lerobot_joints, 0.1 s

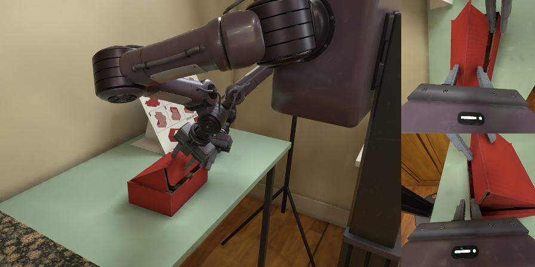R joints 64 45 -109 81 -27 32 30, 432 -101 75, -12 75 -65, 99 16 0, 14. L joints 72 22 -110 107 -52 -58 78, 446 10 137, 59 -8 -80, -81 -13 -58, 43. Torso joints 848. Base. Camera -161 763 632, 53 -75 -39, -81 -58 1
{"right_j1.pos": 64.1, "right_j2.pos": 45.1, "right_j3.pos": -109.5, "right_j4.pos": 80.8, "right_j5.pos": -26.6, "right_j6.pos": 32.5, "right_j7.pos": 30.0, "right_grip.pos": 13, "left_j1.pos": 72.2, "left_j2.pos": 21.9, "left_j3.pos": -110.1, "left_j4.pos": 107.1, "left_j5.pos": -52.2, "left_j6.pos": -58.4, "left_j7.pos": 78.2, "left_grip.pos": 39, "t1.pos": 848.0, "forward.pos": 0.0, "left.pos": 0.0, "turn_left.pos": 0.0}

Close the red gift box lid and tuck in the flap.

{"right_j1.pos": 65.6, "right_j2.pos": 47.6, "right_j3.pos": -109.5, "right_j4.pos": 82.6, "right_j5.pos": -27.7, "right_j6.pos": 33.5, "right_j7.pos": 29.3, "right_grip.pos": 12, "left_j1.pos": 71.4, "left_j2.pos": 19.7, "left_j3.pos": -115.5, "left_j4.pos": 106.1, "left_j5.pos": -45.4, "left_j6.pos": -64.0, "left_j7.pos": 76.2, "left_grip.pos": 35, "t1.pos": 848.3, "forward.pos": 0.0, "left.pos": 0.1, "turn_left.pos": 0.0}
